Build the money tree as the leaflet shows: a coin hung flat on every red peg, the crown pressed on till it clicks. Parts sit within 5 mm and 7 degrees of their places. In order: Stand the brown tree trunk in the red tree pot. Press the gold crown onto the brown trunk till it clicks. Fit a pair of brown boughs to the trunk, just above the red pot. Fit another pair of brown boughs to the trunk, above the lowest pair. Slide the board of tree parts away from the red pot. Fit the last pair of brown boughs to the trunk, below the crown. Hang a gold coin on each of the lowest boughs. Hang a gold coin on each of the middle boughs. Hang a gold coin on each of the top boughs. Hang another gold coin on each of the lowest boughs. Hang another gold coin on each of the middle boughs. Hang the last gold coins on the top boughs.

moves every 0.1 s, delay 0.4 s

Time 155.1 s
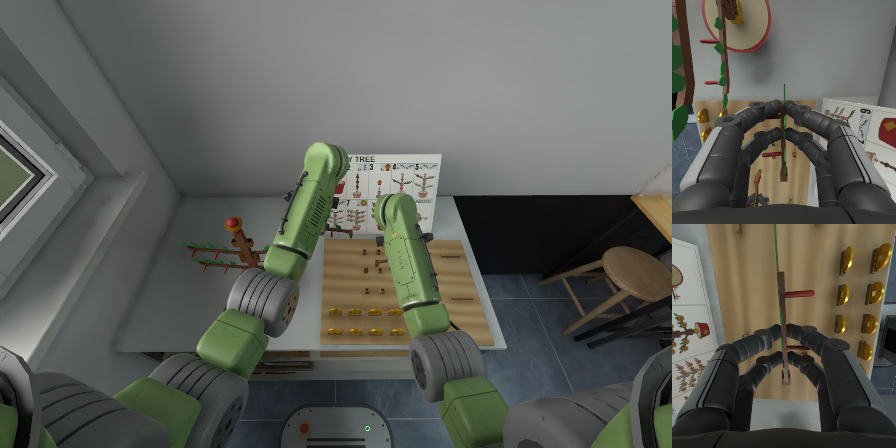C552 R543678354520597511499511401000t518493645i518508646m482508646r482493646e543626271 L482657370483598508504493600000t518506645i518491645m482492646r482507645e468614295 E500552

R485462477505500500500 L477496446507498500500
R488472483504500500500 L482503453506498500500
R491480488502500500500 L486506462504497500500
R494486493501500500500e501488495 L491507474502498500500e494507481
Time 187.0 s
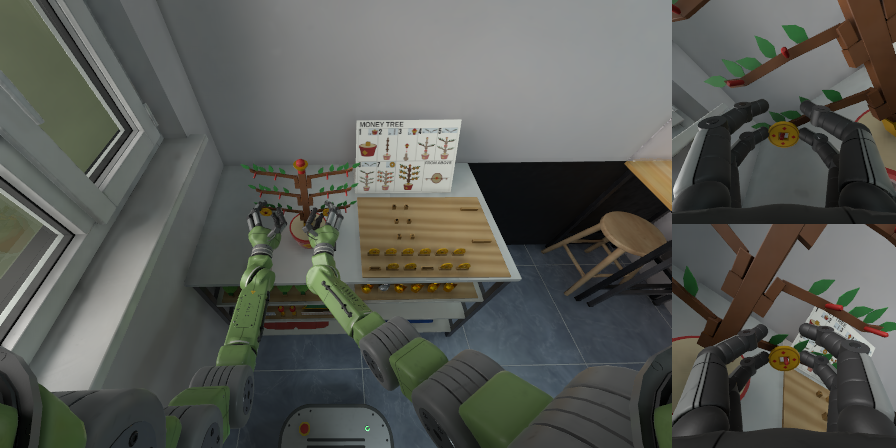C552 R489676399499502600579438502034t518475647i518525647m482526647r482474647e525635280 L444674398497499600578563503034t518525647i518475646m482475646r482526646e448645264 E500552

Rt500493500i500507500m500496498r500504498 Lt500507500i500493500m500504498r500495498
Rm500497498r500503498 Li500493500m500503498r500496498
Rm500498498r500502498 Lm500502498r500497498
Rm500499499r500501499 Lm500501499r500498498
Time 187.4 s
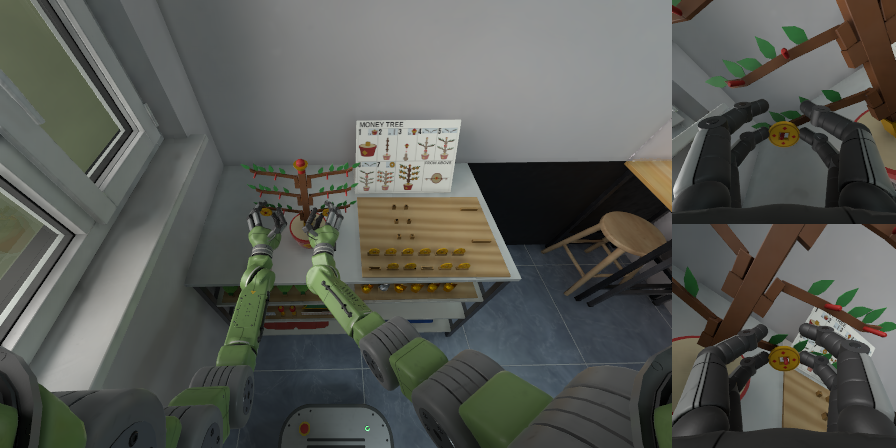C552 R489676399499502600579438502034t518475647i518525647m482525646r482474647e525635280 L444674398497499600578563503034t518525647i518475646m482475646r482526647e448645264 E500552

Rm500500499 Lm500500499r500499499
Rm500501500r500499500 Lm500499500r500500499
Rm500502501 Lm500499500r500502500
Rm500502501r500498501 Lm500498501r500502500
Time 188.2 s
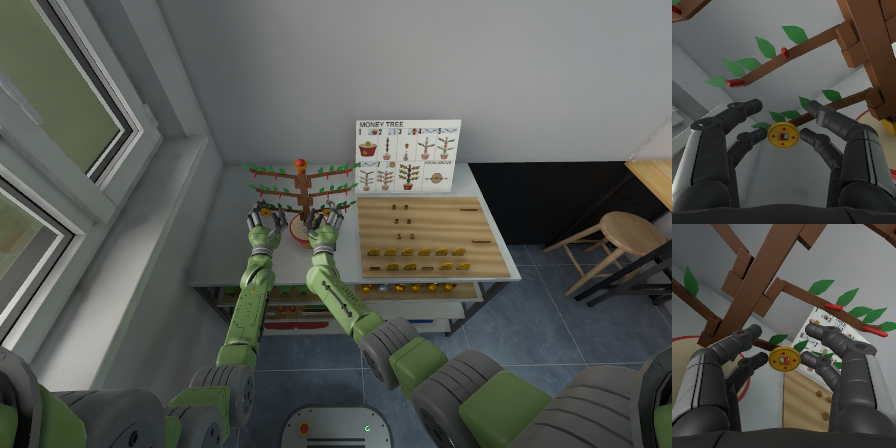C552 R489676399499502600579438502048t518468647i518532647m482528646r482472645e525635280 L444674398497499600578563503048t518532647i518468647m482472645r482528645e448645264 E500552

R501499496t500504500i500496500m500496500r500503500 L500499497t500497500i500503500m500503500r500497500
R502500487501500500500t500505500i500495500m500495500r500505500 L500500487501500499500t500495500i500505500m500505500r500496500
R503501480502500499500t500505500i500495500m500495500 L500501479t500495500r500496500
R503501483503500498500t500505500i500495500m500495500r500505500 L499501482502500498500t500495500i500505500m500505500r500496500
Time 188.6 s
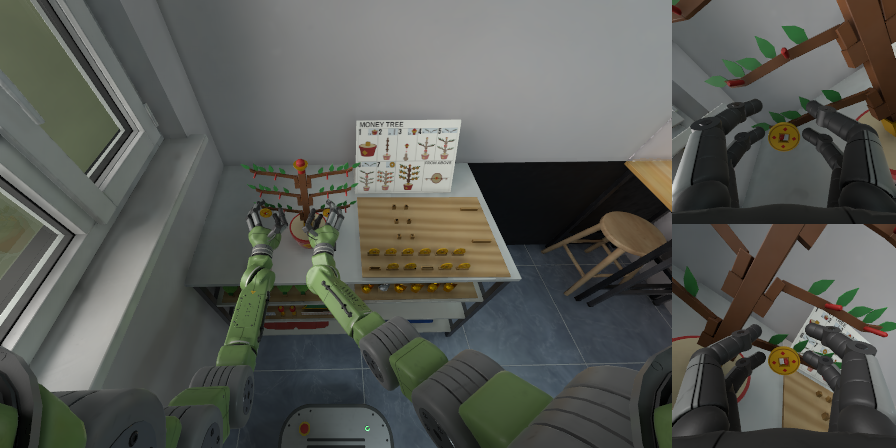C552 R489676399499502600579438502048t518468647i518532647m482531647r482469647e525635280 L444674398497499600578563503048t518532647i518468647m482469646r482531646e448645264 E500552

R504502490503500498500t500505500i500495500m500495500r500505500 L498502490503500498500t500495500i500505500m500504500r500496500
R504504496503500498500t500505500i500495500m500495500r500505500 L497505496502501498500t500495500i500505500m500504500r500496500
R505506499503500498500t500505500i500495500m500495500r500505500 L497505499502501498500t500495500i500505500m500504500r500496500
R504504499503500498500t500505500i500495500m500495500r500505500 L497503499502500498500t500495500i500505500m500504500r500496500
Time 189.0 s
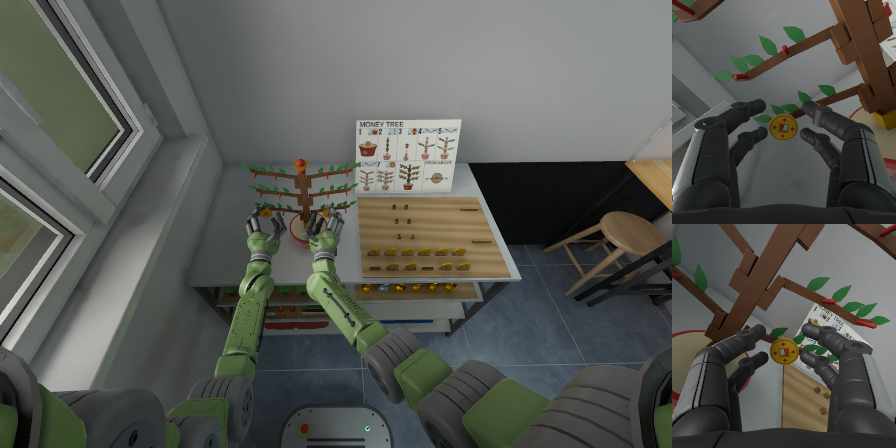C552 R490677394499500600578437501038t518473647i518527647m482527647r482473646e527638275 L443675392497498600579561503039t518527647i518472647m482473646r482528646e449646259 E500552

R504503498t500505500i500495500m500495500r500505500 L498503498502500498500t500495500i500505500m500504500r500496500
R503502498502500499500t500505500i500495500m500495500r500505500 L498502498502500498500t500495500i500505500m500504500r500496500
R503501499502499499500t500505500i500495500m500495500r500505500 L499501498t500495500i500505500m500504500r500496500
R502502500502499499500t500505500i500495500m500494500r500505500 L499501500501500499500t500495500i500505500m500504500r500496500
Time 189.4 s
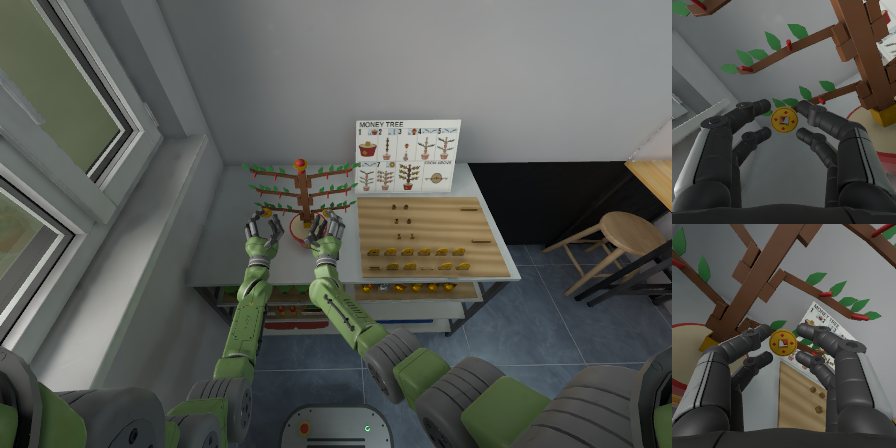C552 R491679393499496600576435499026t518480647i518521647m482521647r482479647e527638276 L442677391498495600581559505026t518521647i518478647m482478646r482523646e448646259 E500552

R502501501502500499500t500505500i500495500m500494500r500505500 L499502501501500499500t500495500i500505500m500504500r500496500
R502501501i500495500r500505500 L499502502t500496500i500505500m500504500r500496500
R502501501t500504499i500493498m500494498r500506498 Li500504500m500504500r500496500
R501500501t500511495i500484493m500484493r500515493 L500498501i500503500m500504500r500496500
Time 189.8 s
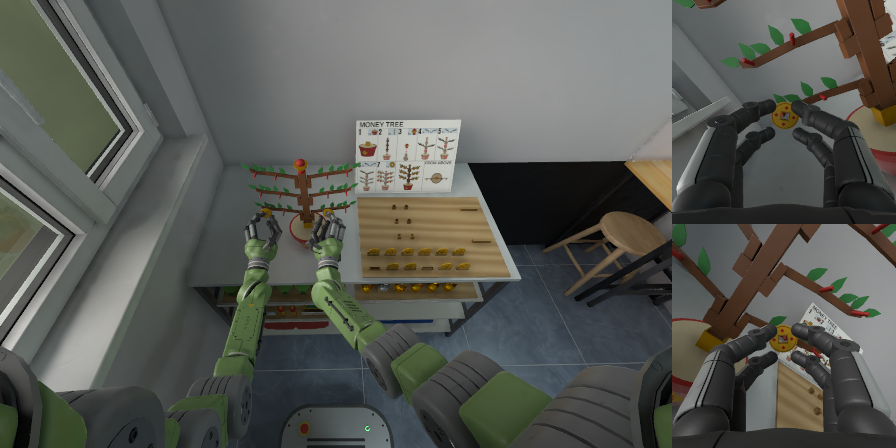C552 R492680393498494600575434498013t518486647i518515647m482515647r482485647e526638278 L441678391498493600582557506014t518514647i518484647m482482646r482518646e448646260 E500552

R501499501t501500500i500499500m500500501r500501500 L500499501m500504500r500496500
R501498503t500497501i500503502m500504502 L500499503t500499500m500501500r500499500
R501499504 L501500504t500495498i500507497m500505498r500495498
R501500504 L501500505t500501500i500501500m500501500r500498500
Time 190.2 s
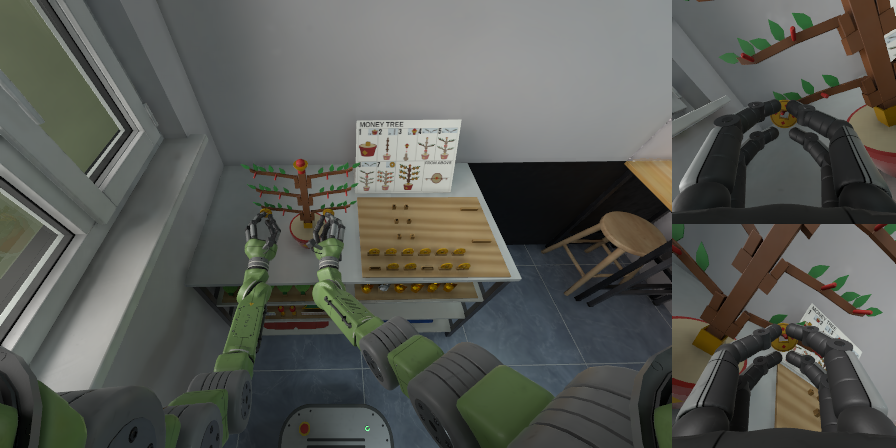C552 R492681393498492600574433496000t518492646i518508646m482508646r482491645e525636280 L441679391498492600583556506004t518510647i518489647m482487646r482514646e448646261 E500552

R501500504i500501500 L501499506i500499501r500499501
R501499504 L500500505t500502501
R501497502e493487514 L500499505
R500497500 Li500499500
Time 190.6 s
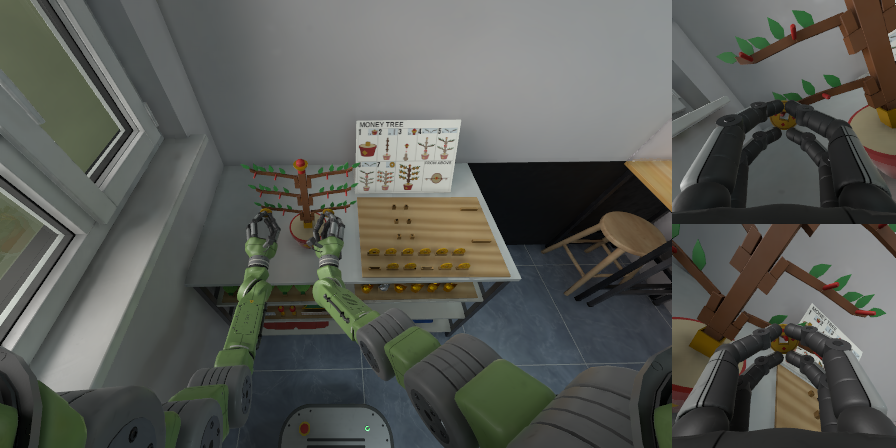C552 R492681395498492600574433496002t518491646i518509647m482509647r482491646e523634284 L441679393498492600583556507000t518507646i518493646m482491646r482510645e447645264 E500552

R500499497e501502498 L501499497
R501500487e513523474 L502499486
R502500477e519531460 L501499478
R507503477 L498504479
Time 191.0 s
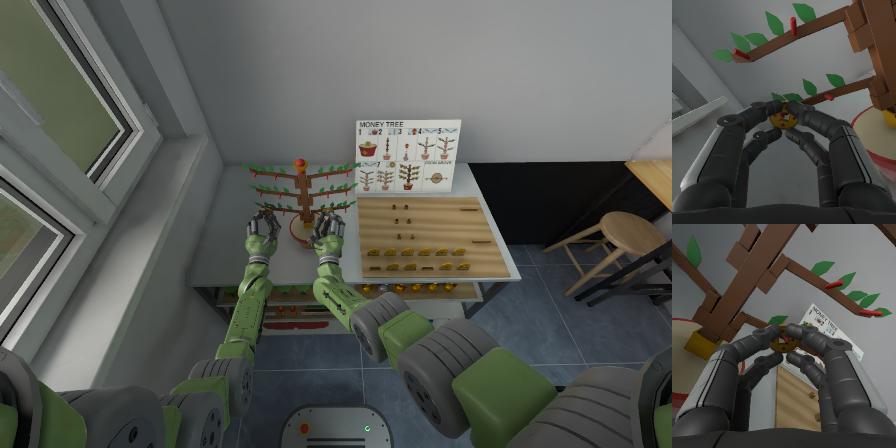C552 R493681397498492600574433496003t518490646i518509647m482510647r482491646e520629289 L440679396498492600583556507002t518510647i518491647m482490646r482510647e447644267 E500552

R510506486 L494508487
R511510495 L492512495
R510511499 L493512500
R506506501 L495508500
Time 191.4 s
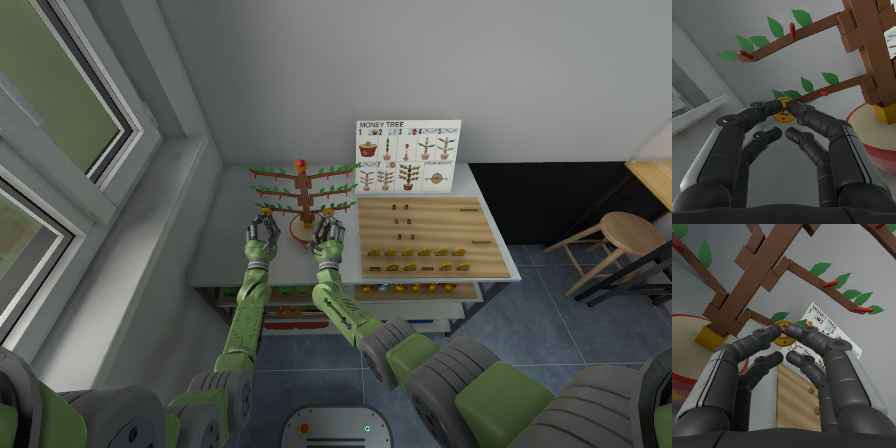C552 R493682391498492600574433497003t518490646i518509647m482510647r482491646e525636280 L440680390498492600583556506003t518510647i518491647m482490646r482510647e448646261 E500552

hold
hold
hold
hold
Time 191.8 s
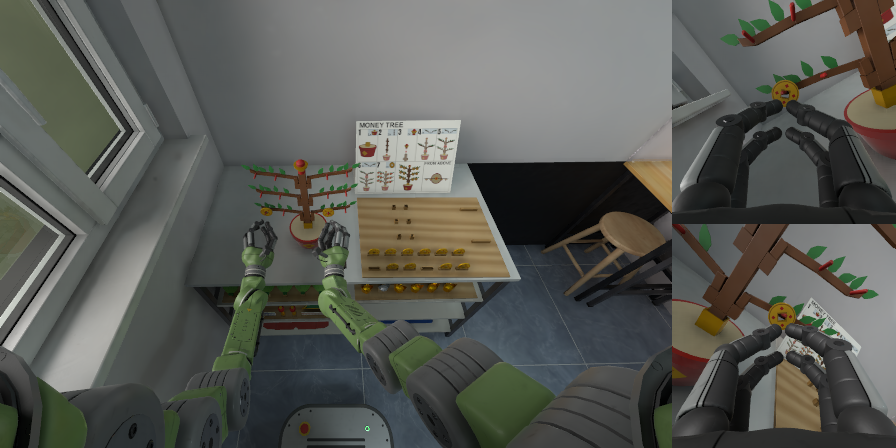C552 R497687390498492600574433497003t518490646i518509647m482510647r482491646e526637279 L437685388498492600583556506003t518510647i518491647m482490646r482510647e447646262 E500552

R501499499 L501499500
hold
hold
L501499500
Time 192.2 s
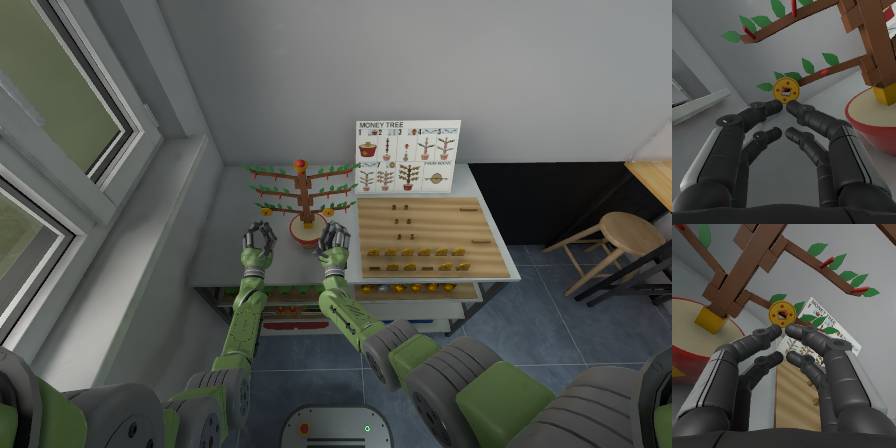C552 R497687390498492600574433496003t518490646i518509647m482510647r482491646e526637280 L437685388498492600583556507003t518510647i518491647m482490646r482510647e447646262 E500552

hold
hold
hold
R505500492500500502500t500494500i500506500m500506499r500493500 L504500494500501498500t500505500i500495500m500495500r500505500
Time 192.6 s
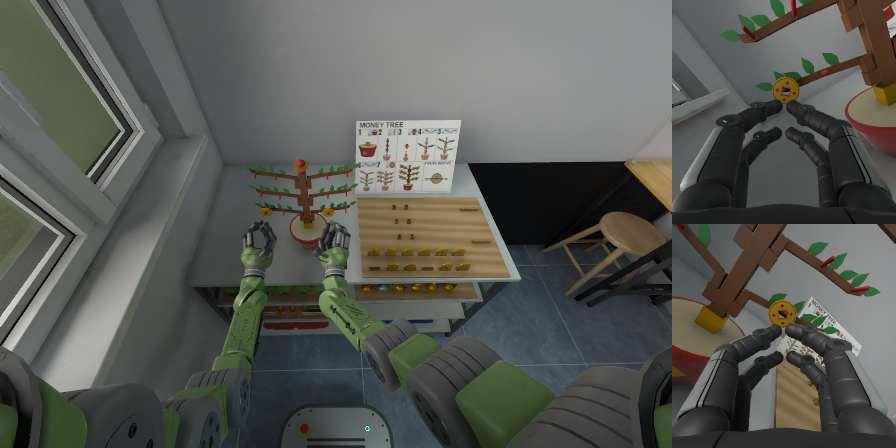C552 R497687390498492600574433496003t518490646i518509647m482510647r482491646e526637280 L437685388498492600583556506003t518510647i518491647m482490646r482510647e447646263 E500552

R510502484499500504500t500489500i500512500m500511499r500488500 L508501489500501497500t500511500i500489500m500489500r500511500
R517505473499500507500t500484500i500516500m500516500r500483500 L514503481499500495500t500515500i500484500m500484500r500515500
R522504465499500510500t500484500i500516500m500516500r500483500 L519503475499501493500t500516500i500483500m500483500r500517500
R528507454499500513500t500490500 L526506466498501491500
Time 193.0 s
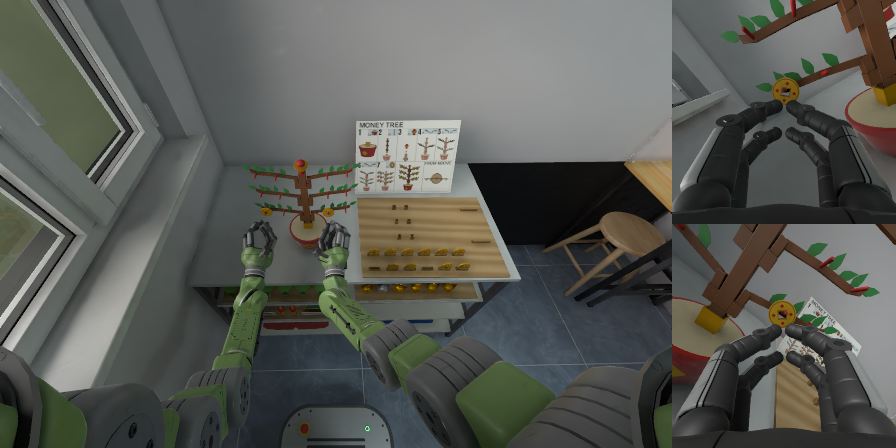C552 R497687390498492600575433496004t518490646i518510647m482510647r482491646e526637280 L437685388498492600583556506003t518510647i518490647m482490646r482510647e447646263 E500552

R531508448498500515500m500506500 L531507460498501488500
R533510445498501517500i500503500 L536510454498501486500
R532510446498501519500 L538510451498502485500
R530510449498501519500 L540511449497502485500
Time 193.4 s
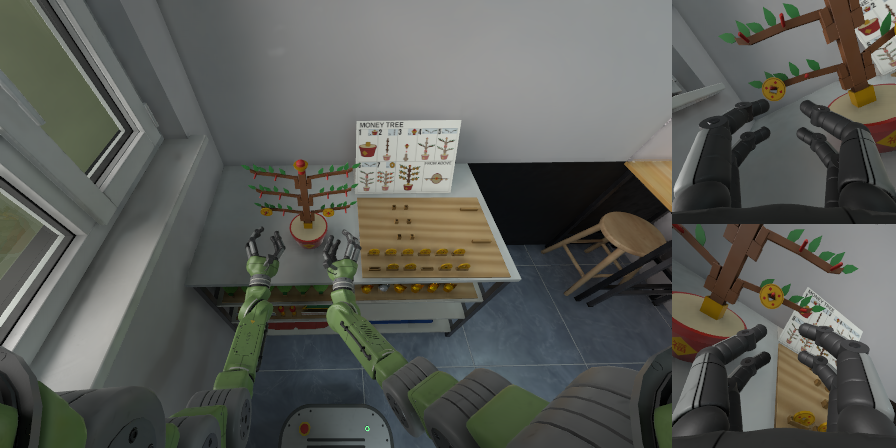C552 R504689378499495600582443498039t518472646i518527647m482527646r482473646e535645264 L443687380498494600588548504038t518527647i518473647m482473646r482527647e448647255 E500552

R528509453497501519500 L540511449497501485500
R526509456497501518500 L540511449498501484500
R525508457498501518500 L540511449498501484500
R525509458498501518500 L539512449497501485500
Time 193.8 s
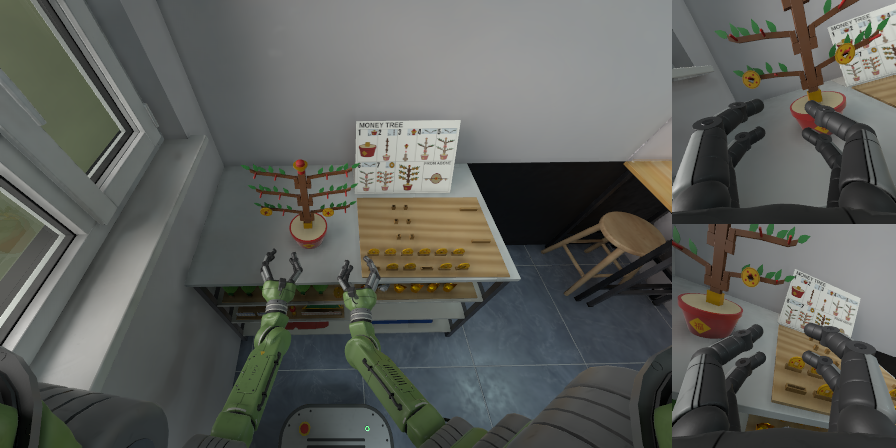C552 R517693355500499600594466500045t518470646i518531647m482530646r482469646e548649242 L459691361499499600596529501045t518531647i518469647m482469646r482531647e448648238 E500552

R525508459497500518500 L537511452497501486500
R522507464498500516500 L532510459497500487500
R518506469498500513500 L526508467497500489500
R513505478499500509500 L519505477498500493500
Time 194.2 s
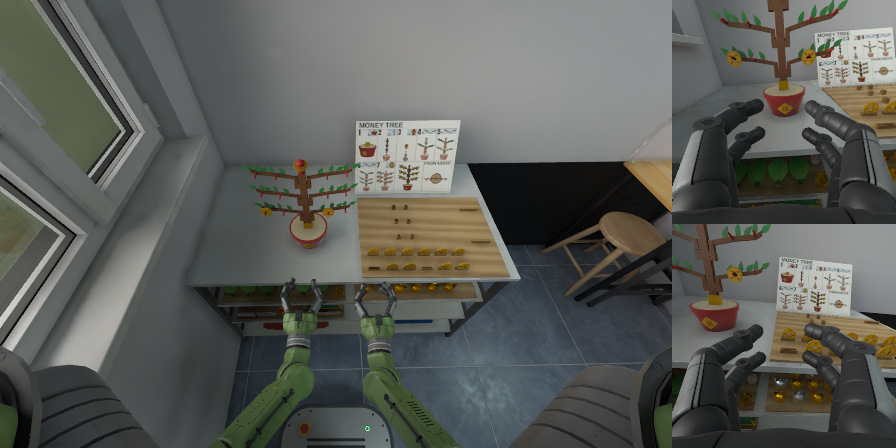C552 R527697339501504600599489500045t518470646i518531647m482530646r482469646e559647226 L474696342500503600600509500045t518531647i518469647m482469646r482531647e440646229 E500552

R509503486500500506500 L513503486499500495500
R504501493 L507501494
hold
hold
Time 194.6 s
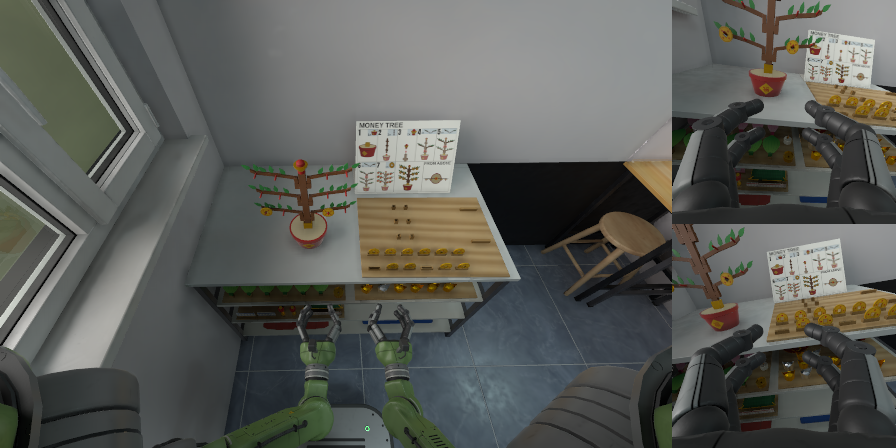C552 R537700322499509600599514499045t518470646i518531647m482530646r482469646e565642214 L488701322502508600599489499045t518531647i518469647m482469646r482531647e433646235 E500552

hold
hold
hold
R500500501 L499500500
R499501501
